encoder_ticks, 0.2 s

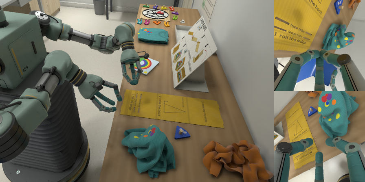R joints 98 41 -87 136 -164 109 32, 520 -139 159, 74 8 -66, -58 -42 -70, 32, tips 0 -24 147, 21 12 147, -21 12 147. L joints 59 26 -35 105 -141 103 2, 567 44 129, 33 -65 -68, 80 -18 57, 0, tips 0 8 147, 6 -3 147, -7 -3 147. Torso joints 219. Base. Camera 654 -645 693, -8 74 -67, 98 16 7
3164,2519,1053,3590,185,3286,2410,32,0,-24,147,21,12,147,-21,12,147,2724,2344,1645,3244,445,3218,2075,0,0,8,147,6,-3,147,-7,-3,147,219,0,0,2048

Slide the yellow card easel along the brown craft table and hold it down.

3218,2396,898,3587,161,3263,2653,32,0,-24,147,20,12,147,-21,12,147,2725,2294,1658,3131,402,3260,2218,0,0,5,145,2,0,144,-3,0,144,220,0,0,2048
